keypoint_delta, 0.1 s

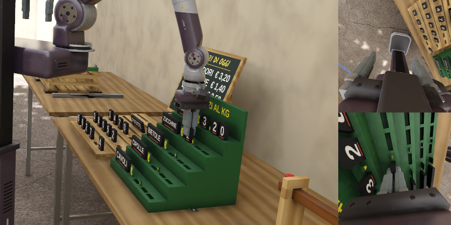R 95 364 1378, 0 100 0, -92 0 -39, 9. L -498 91 1836, 0 100 0, 93 0 -37, 94. Base. Camera 545, 2 22 98, 100 -9 0

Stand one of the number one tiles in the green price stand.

R499500500493501495509501502 L500500500 B500500500
